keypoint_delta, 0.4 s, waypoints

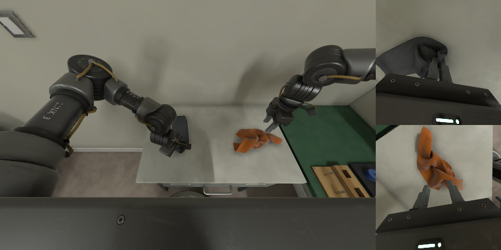R 367 471 330, 0 100 0, -17 0 -98, 44. L -62 601 278, 13 97 23, -50 26 -82, 6. Base. Head 0 55. Camera 1422, 0 82 57, 100 0 0

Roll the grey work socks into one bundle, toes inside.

R500500501499500499500500499 L510481512493503482483509478 B500500500
